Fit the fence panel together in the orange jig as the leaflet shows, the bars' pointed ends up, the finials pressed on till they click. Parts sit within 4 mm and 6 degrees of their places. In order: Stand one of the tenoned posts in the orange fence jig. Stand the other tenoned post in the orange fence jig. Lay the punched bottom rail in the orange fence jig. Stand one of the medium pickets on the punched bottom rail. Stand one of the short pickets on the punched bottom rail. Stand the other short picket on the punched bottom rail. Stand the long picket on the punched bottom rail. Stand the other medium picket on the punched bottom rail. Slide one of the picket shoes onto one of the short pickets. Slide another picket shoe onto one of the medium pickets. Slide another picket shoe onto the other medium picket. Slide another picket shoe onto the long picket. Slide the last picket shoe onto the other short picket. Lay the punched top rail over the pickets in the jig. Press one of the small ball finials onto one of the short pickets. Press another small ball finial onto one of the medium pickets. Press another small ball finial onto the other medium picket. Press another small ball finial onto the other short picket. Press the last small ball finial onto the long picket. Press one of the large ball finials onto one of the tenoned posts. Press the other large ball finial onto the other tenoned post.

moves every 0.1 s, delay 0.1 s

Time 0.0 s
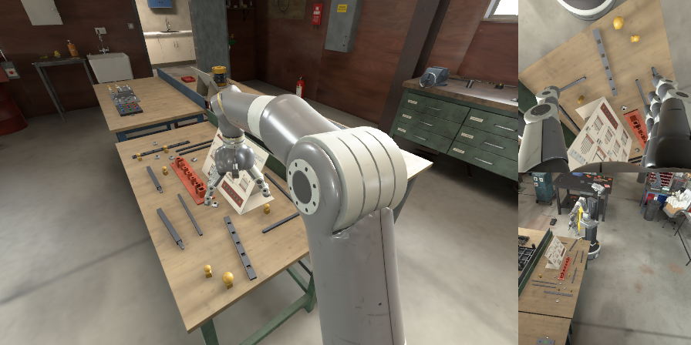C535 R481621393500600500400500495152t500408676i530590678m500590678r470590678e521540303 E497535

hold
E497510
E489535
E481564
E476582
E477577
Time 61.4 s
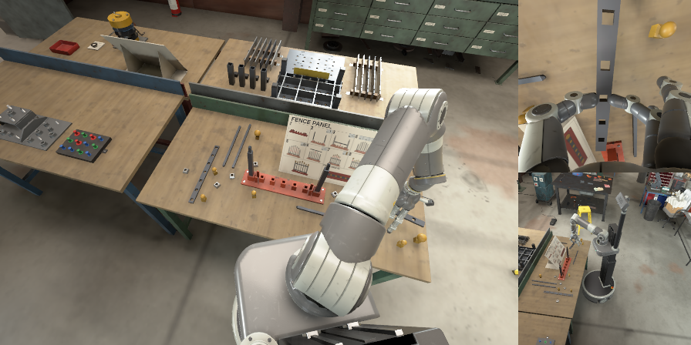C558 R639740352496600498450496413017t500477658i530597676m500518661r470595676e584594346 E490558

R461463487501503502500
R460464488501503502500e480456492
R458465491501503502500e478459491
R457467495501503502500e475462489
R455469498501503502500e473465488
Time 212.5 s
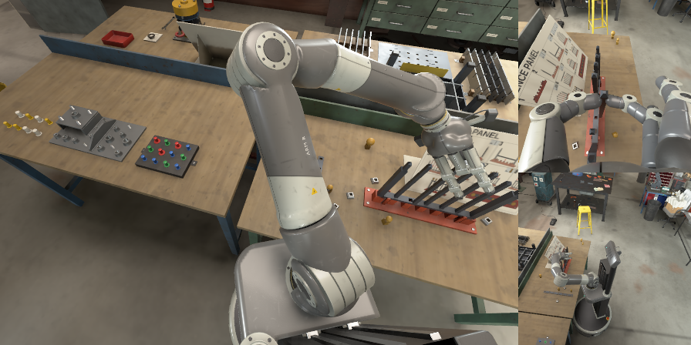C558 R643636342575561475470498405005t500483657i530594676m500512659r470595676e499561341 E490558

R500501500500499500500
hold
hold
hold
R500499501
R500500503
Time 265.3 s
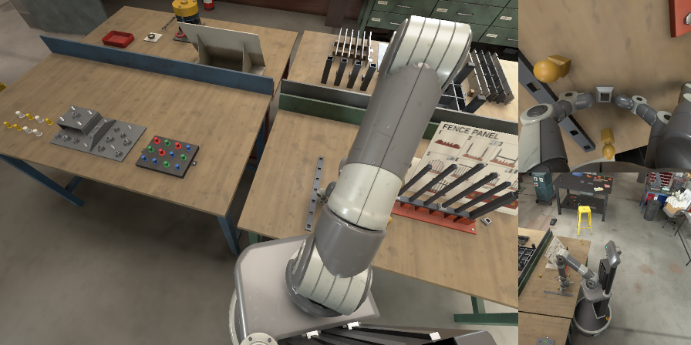C558 R573723344504600497574495433031t500471657i530625657m500526660r470625657e562556337 E490558

Rm500495500
Rt500502501m500495500
Rt500503501m500498500
Rt500501499i500499501m500495497
Rt500507497i500494505m500486492r500496503
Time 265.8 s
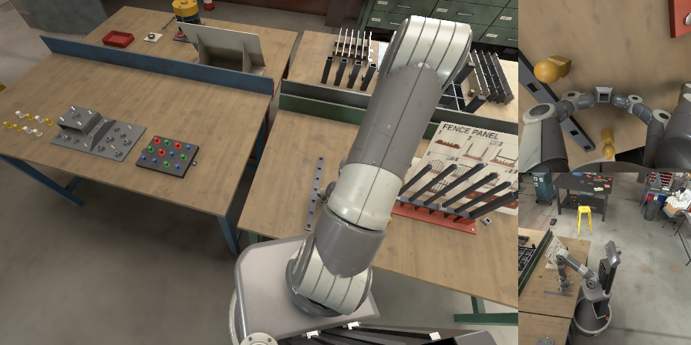C558 R573723344504600497574495433023t500474657i530625657m500521661r470625657e562555337 E490558

Rt500512493i500493506m500477486r500492506
R501501499t500514493i500492506m500477486r500492507
Rt500515493i500492506m500477487r500492506
Ri500492506r500492506
Ri500492505r500492506
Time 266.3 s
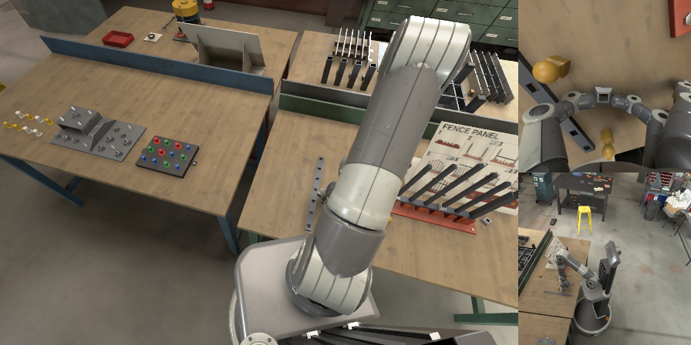C558 R574723344504600497574495433020t500475657i530615665m500518659r470615665e562556337 E490558

Ri500492505r500496503
R500501500t500515493i500492505
R500497500i500492505r500497502
R499492500
R499489500i500492505
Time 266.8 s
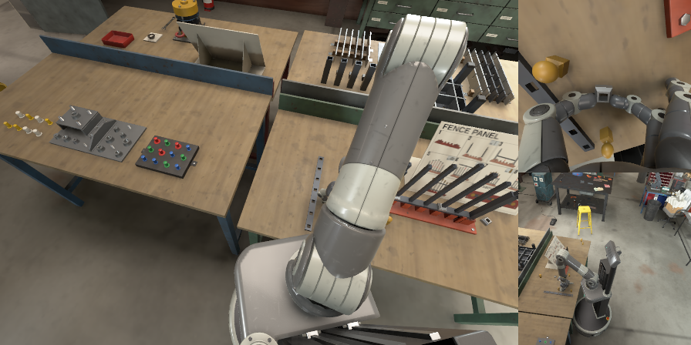C558 R574722343504600496574494433019t500475657i530605671m500518659r470609670e560555337 E490558

R500486500t500515492i500492504
R502479499e499482481
R504469497
R509458494i500497501r500499501
R513451490
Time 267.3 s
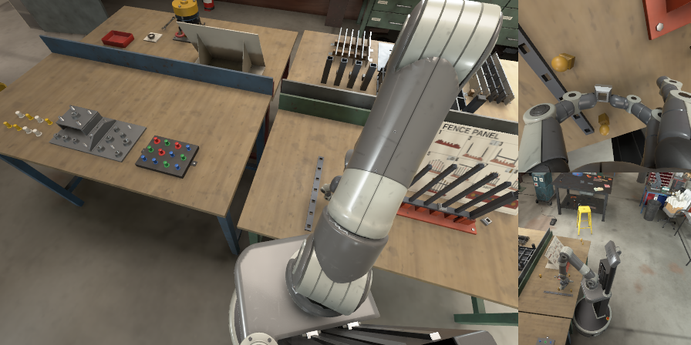C558 R575709342504600497574495433019t500475657i530596676m500518659r470608670e558546328 E490558

R516446488
R518444486
R520444486
R521444486
R522445486
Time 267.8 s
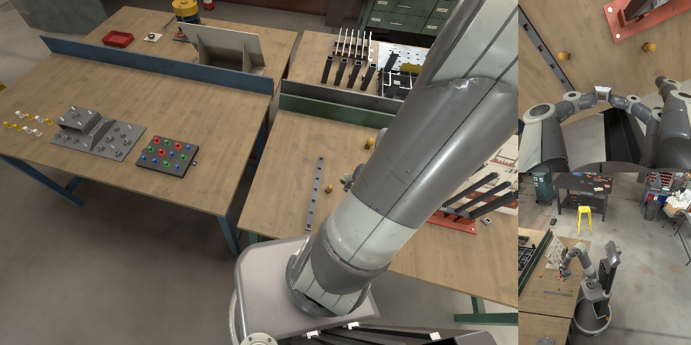C558 R585679335504600498574495433019t500475658i530594676m500518659r470605672e550527298 E490558

R523445486
R526445488500499501500
R528446490500498501500
R531447491500496501500
R533449493501495501500
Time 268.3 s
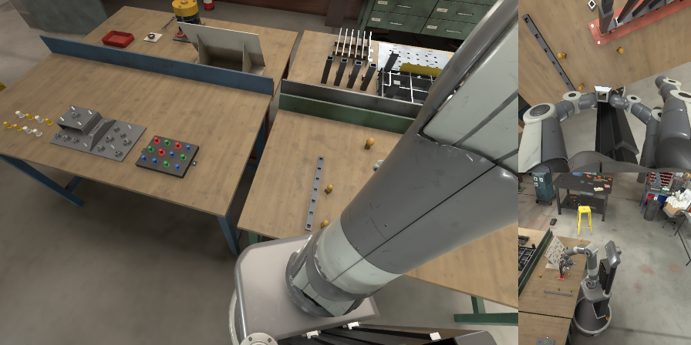C558 R598649328504600499575496434019t500475658i530594676m500518659r470605672e538521276 E490558

R537450496501495502500t500515491m500477488r500502498
R539452498502494502500
R543455501502493502500
R545457503503492502500
R548461505503490502500
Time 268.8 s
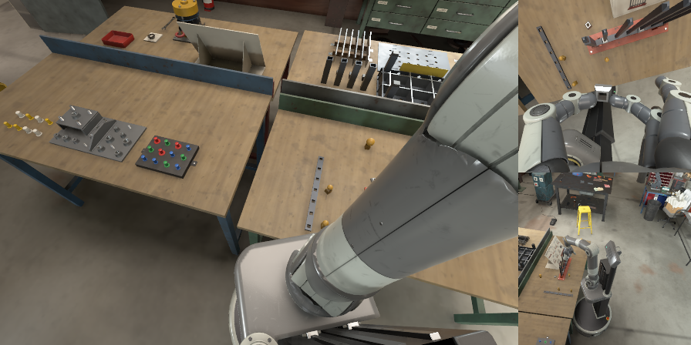C558 R619622327501600503582501443019t500475658i530594676m500518660r470602674e538521273 E490558

R551467508502489501500
R555481512501488500500
R555498516499488498500e544515529
R549520518496489496500
R538537517495491495500
